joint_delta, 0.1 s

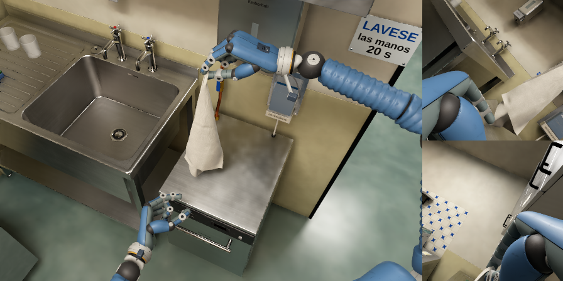R joints 138 16 57 67 21 -19 -60, 805 131 598, 39 66 -64, 39 51 77, 0, tips 27 63 196, 31 87 198, 11 72 101, -19 69 90. L joints 103 81 49 114 58 -24 -73, 635 303 94, 17 -98 -9, -99 -17 0, 28, tips 26 -37 198, 27 -112 200, 11 -70 120, -18 -65 107. Torso joints 13. Camera 28 428 1335, 56 -23 -80, -35 -94 2

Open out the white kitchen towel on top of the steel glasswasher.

R469507532462497424475500t502516494i503484494m500500500r500500500 L524495488486454496557499t500499500i500501500m500500500r500500500
